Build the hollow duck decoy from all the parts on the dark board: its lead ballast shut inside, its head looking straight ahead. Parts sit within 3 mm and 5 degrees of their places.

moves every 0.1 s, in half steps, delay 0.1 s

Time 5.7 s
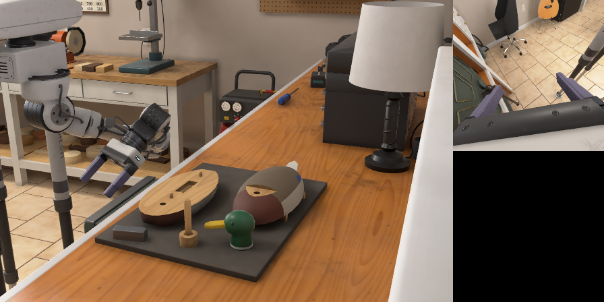C519 R417633559439560449435499576110e438640667

hold
E510502
E535506
E569512
E597516
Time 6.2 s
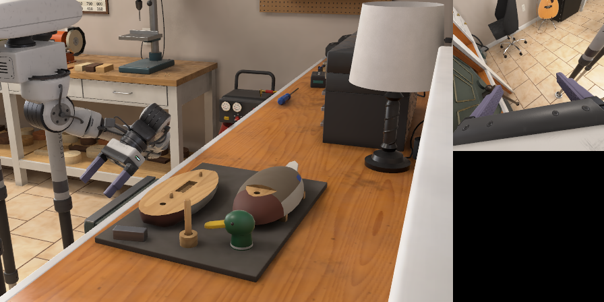C519 R417633559439560449435499576110e438640667

E610518
E602517
E576513
hold
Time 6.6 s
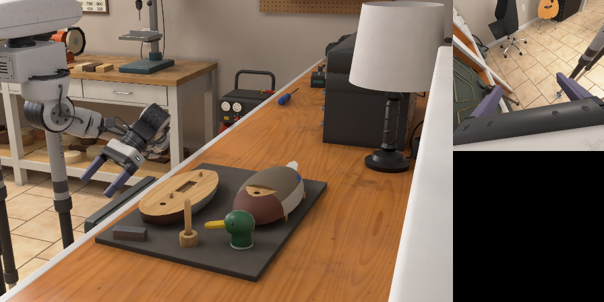C519 R417633559439560449435499576110e438640667

hold
hold
hold
hold
hold
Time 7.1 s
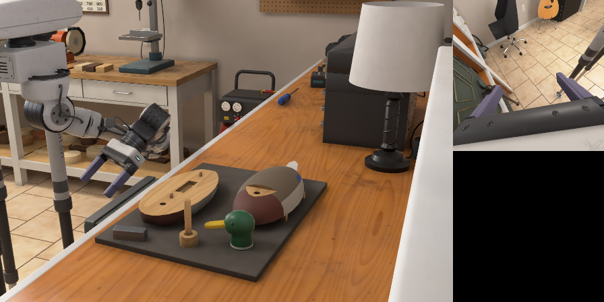C519 R417633559439560449435499576110e438640667

hold
R500496500
R500482500e500482500
R500468500e498466501
R500462500e498460501
R500468500e498468501
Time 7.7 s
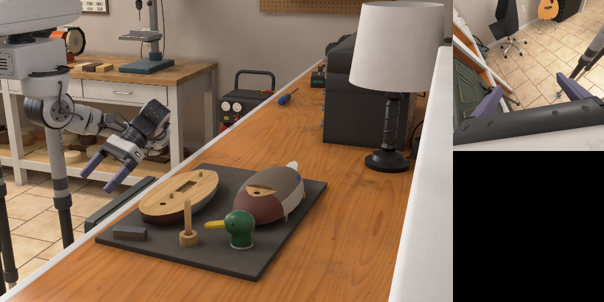C519 R418630559439560449435499576110e438637667

R500482500e499482498
hold
hold
hold
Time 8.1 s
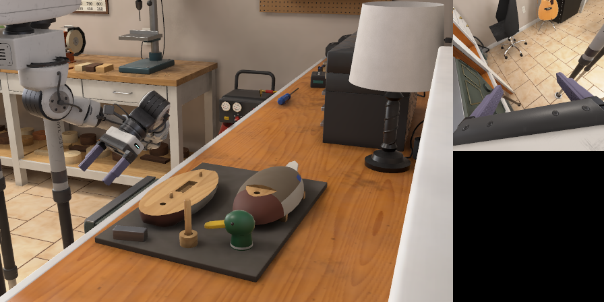C519 R417625559439560449435499576110e438632667

hold
R500478500
R500456500
R500438500
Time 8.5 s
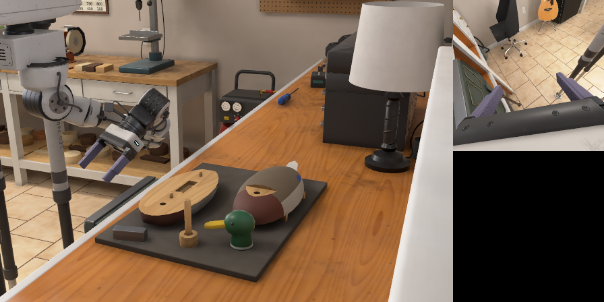C519 R417622559439560449435499576110e439631667

R500430500
R499438498
R499456498
R500478500
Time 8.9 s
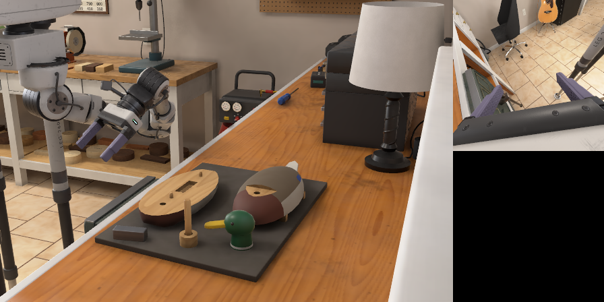C519 R417609559439560449435499576110e446622665

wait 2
R500500500
hold
R502500499502498499500
R509502501506492498500
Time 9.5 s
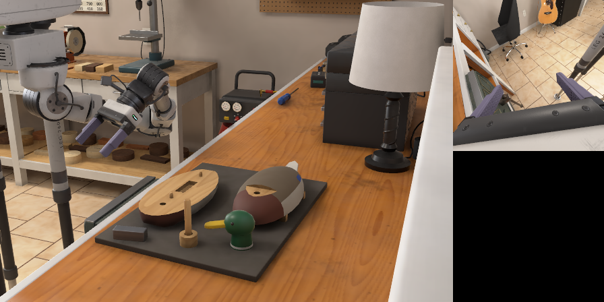C519 R417608559439560449435499576110e447621665

R520506500512484497500e499484509
R529508503517474495500e499478513
R540508503521464493500e498468516
R550506505525456492500e499456522
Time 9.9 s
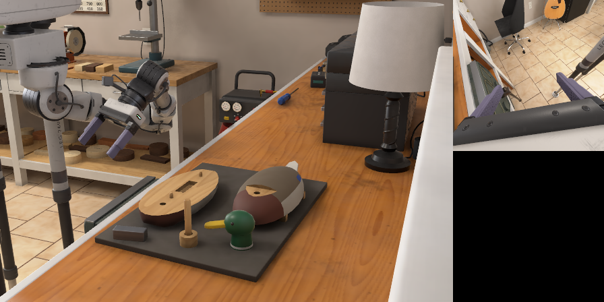C519 R420608559444564448429495570110e447617667

R560504509527446491500e495446524
R568500513528438490500e495442528
R577494518526432489500e491436530
R581488522521426489500e487434527
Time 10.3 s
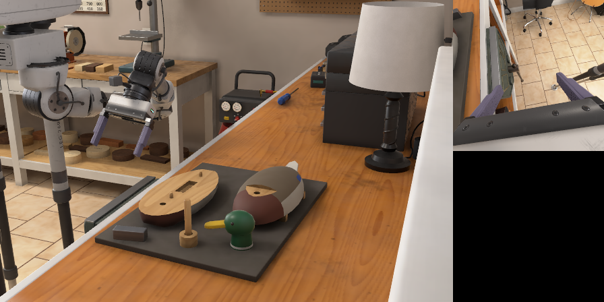C519 R434610561471579445406489534110e446607672

R584480525516422487500e484430529
R583470528511420485500e481422527
R581460529504420483500e480422519
R578452530496422480500e475426519
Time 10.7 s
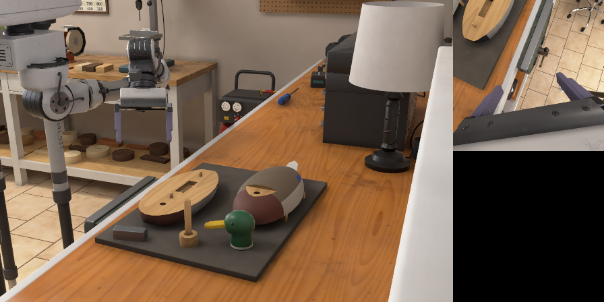C519 R452606567509587451403497477110e442592678

R571448531491426480500
R563442530487432479500
R553442528483438479500
R544444523481446480500e475444508
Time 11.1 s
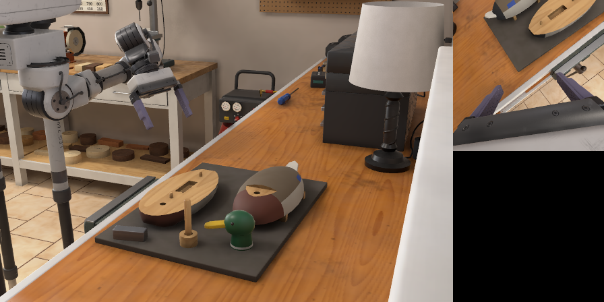C519 R467595573546580462429507430110e437576681

R536446519481456480500e474446505
R528452514481464482500e477454503
R520460511483472485500e483466501
R515470509489480489500e488476503
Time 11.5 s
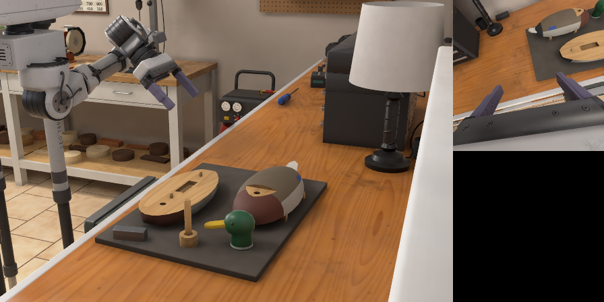C519 R475583577568567471458504409110e432565682

R509482505493488494500e494486500
R503492503497496497500e496494500
hold
R500500500
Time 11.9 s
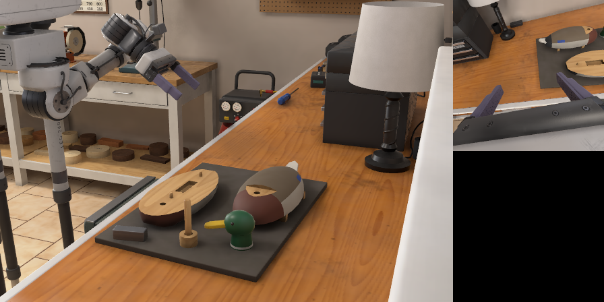C519 R477579579574562474467500405110e430562682

hold
hold
B502500495
B506500481
B511500464
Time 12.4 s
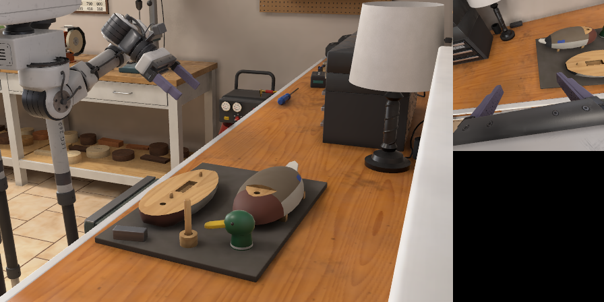C519 R477579578574562474467500406110e431562682

B516499449
B519499440
B520499438
B518500442
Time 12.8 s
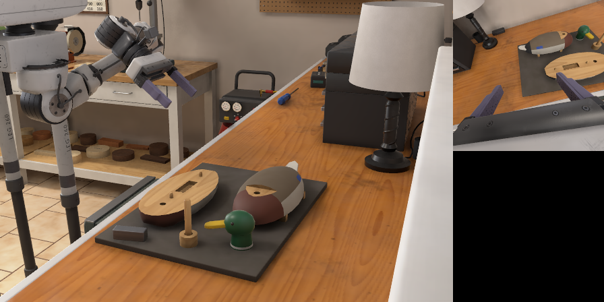C519 R473579555570562464454500411110e441562664

B515500452
B510500467
B505499485
hold
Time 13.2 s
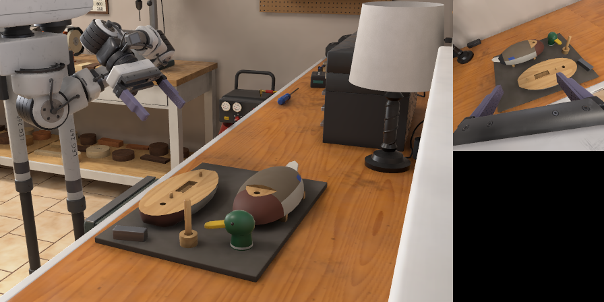C519 R466579531564562454442500419110e450562644

hold
hold
hold
hold
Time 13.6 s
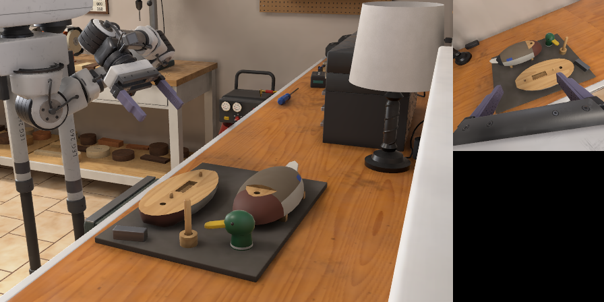C519 R466579531564562454441500419110e450562643

R495508481500496500460
R488518458500492500460
R483528432501486502460e542462400
R480534416501482502500e557476365
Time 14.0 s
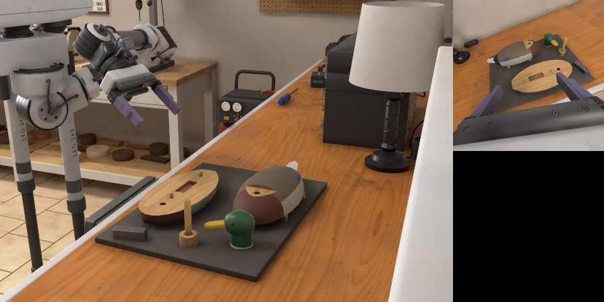C519 R464582525565562457445500417110e453558638

R475538407501482502460e560498340
R474540405500480500460e541496339
R472542404500480500463
R472540404501480502500
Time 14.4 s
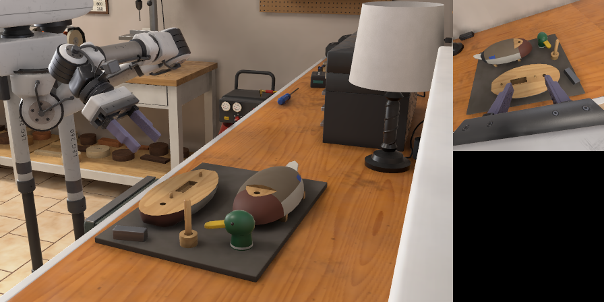C519 R460590505570563467457500410058e464555606

R472538404501482502500
R472540406500482503500
R473540411500482503500
R475536417501484502500
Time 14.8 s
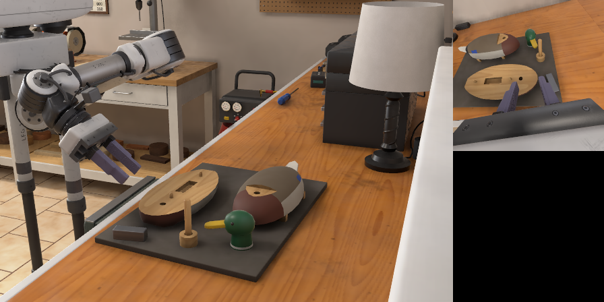C519 R454598485574564478471500404042e462552575

R481526436500488500500
R488518458500492500500
R495508481
R498502494498500501500
